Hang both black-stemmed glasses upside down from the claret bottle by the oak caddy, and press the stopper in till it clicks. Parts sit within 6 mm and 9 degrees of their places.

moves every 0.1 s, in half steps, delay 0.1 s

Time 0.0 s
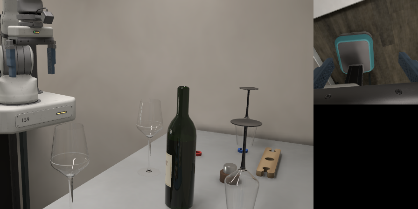C511 R418533497500600500440500420110e380429569

hold
B503500502
B509500509
B518500518
B527501530
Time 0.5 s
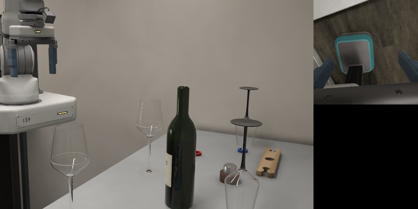C511 R421533496500600500440500420110e381429568

B535501540
R503500500 B541501549
B545502555
B546503559
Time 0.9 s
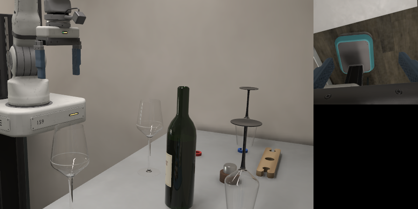C511 R442533492500600500447500415110e395429561

B547504561
R499500502 B545505559
B540505554
B534506546
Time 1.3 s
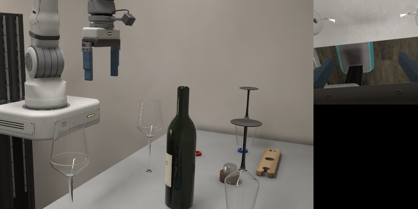C511 R474534492500600500461500408110e419429553

B527507531
B518508514
R497500497 B509509501
hold
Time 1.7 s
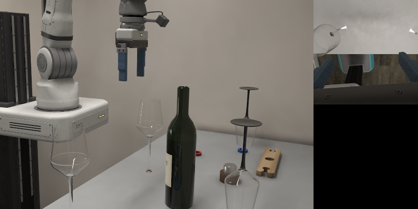C511 R487534494499600500468500405110e427429551

R496498502
hold
hold
R516506506500494500500 B500500500
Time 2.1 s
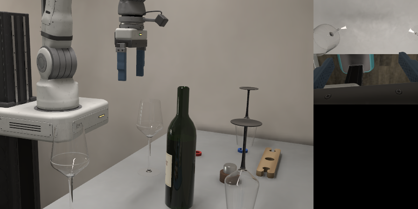C511 R487533494500600500468500405110e428429551

R535516515500488500500
R558526524500478500500
R576534532500472500476
R587538537500468500500
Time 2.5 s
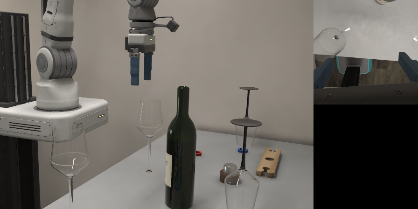C511 R495538498500600500479500402110e432430549

R590540539500466500500
R592540541501464498500
R593542539501464498500
R593542539500466497500
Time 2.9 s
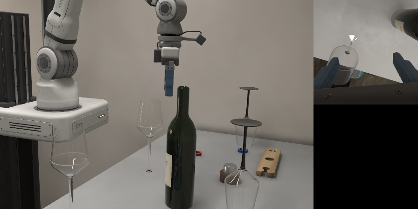C511 R515546508499600500505500400087e446434545

R595542540500466497500
R593540539500464500500
R593542539500464500500
R593542539501466498500
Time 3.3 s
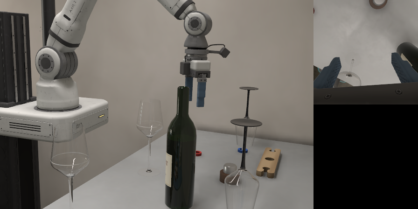C511 R535555517499600500531500405086e462441543

R592540541501466498500
R590540539500466497500
R593540539500466497500
R593540539500464500500
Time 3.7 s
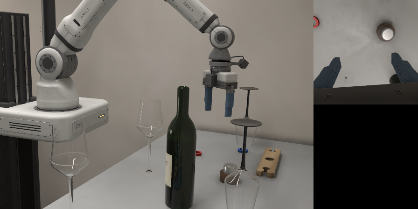C511 R557566528500600500557500418086e482454545

R592538541500464500500
R592540541501466498500
R592540538500466497500
R590544537500466497500
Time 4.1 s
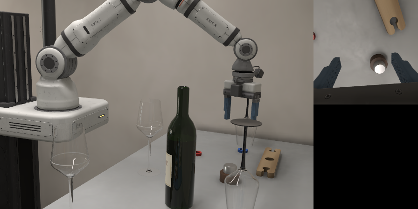C511 R574573536499600500575501433086e494465548

R589550538501468498500
R583558536500472500500
R577566533500474500500
R566572528500478497500
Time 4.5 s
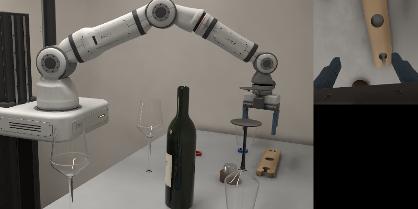C511 R595587545499600500589501455086e510492553

R552572522500484497500
R533558513501490498500
R519542506
R507520501
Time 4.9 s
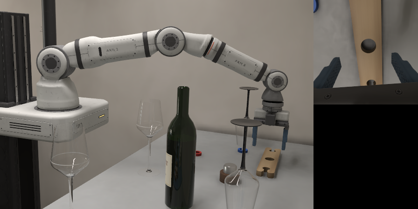C511 R603599549499600500593501463086e515508554

R500506500
hold
hold
R505514504498500499491
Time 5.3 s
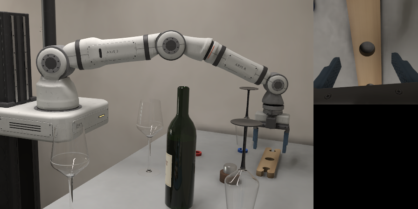C511 R603601549500600500593500462086e515511554

R508530507
R506544508
R505548504
R503540503
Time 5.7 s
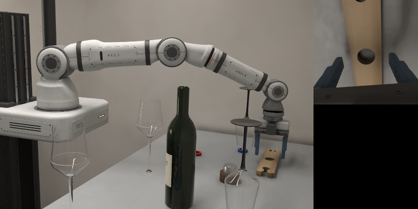C511 R604608550500600500593500462077e516517555

R502528501
R499514502
R500504500
hold
